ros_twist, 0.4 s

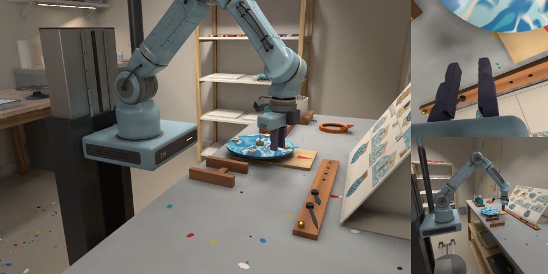R 576 -88 77, -1 -1 -100, 35 94 -1, 22. Base. Camera 766 -926 364, -42 86 -30, 90 43 -1

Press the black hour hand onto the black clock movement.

twist: {linear: {x: 0.154, y: -0.150, z: -0.020}, angular: {x: 0.01, y: -0.01, z: -0.70}}
gripper: {position: 0.022}
cmd_vel: {linear: {x: 0.000, y: 0.000}, angular: {z: 0.000}}
